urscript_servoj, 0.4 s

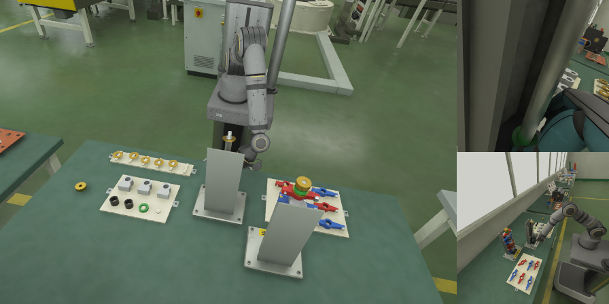R joints -13 48 8 104 94 -48 0, 546 44 55, 46 6 -88, 17 -99 2, 19, tips 13 18 104, 12 61 105, 6 37 62. Torso joints 536. Base. Camera 1080 92 721, -75 -6 -66, -17 98 10
servoj([-0.2216, 0.8329, 0.1471, 1.8152, 1.6429, -0.8325, 0.0013])
rq_move(196)
set_thumb([0.013, 0.018, 0.104])
set_index([0.012, 0.061, 0.105])
set_middle([0.006, 0.037, 0.062])
set_torso([0.536])
set_base([0.000, 0.000, 0.0000])

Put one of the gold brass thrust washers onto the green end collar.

rq_move(158)
set_thumb([0.012, 0.010, 0.104])
set_index([0.012, 0.068, 0.105])
set_base([0.000, 0.000, -0.0001])
